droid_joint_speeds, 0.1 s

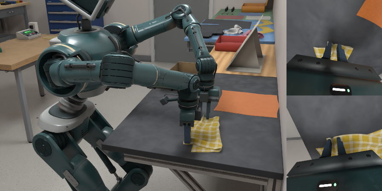R joints 105 27 -117 99 -79 69 57, 455 -105 794, 0 0 -100, -18 98 0, 18. L joints 114 18 -130 93 115 -58 156, 476 90 794, 1 -1 -100, 99 11 1, 18. Torso joints 267. Base. Camera 683 -1078 1358, -35 86 -37, 93 36 -4

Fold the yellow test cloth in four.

[0.00, -0.03, 0.02, 0.00, 0.02, 0.00, 0.01, 0.85, -0.02, 0.00, 0.02, -0.07, 0.02, -0.05, -0.07, 0.86, 0.000, 0.000, 0.000, 0.00]
